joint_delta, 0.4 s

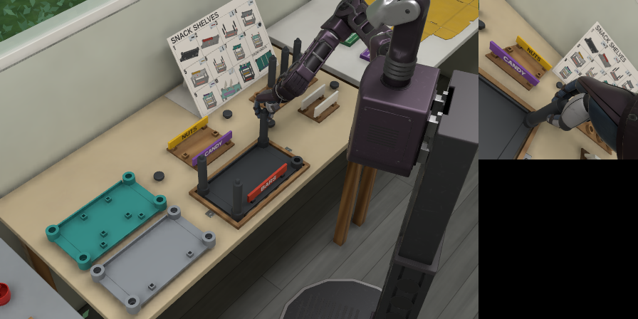R joints 80 61 -121 120 21 -65 109, 436 -250 135, 0 0 -100, 94 -34 0, 20, tips 12 22 104, 20 55 105, 5 55 106, -8 36 47, -18 35 43. Torso joints 792. Base. Camera -23 1121 1405, 26 -65 -71, -93 -38 1

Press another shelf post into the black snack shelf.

R500499500500500500500510t500494500i500506500m500506500r500500500l500500500 B500500500
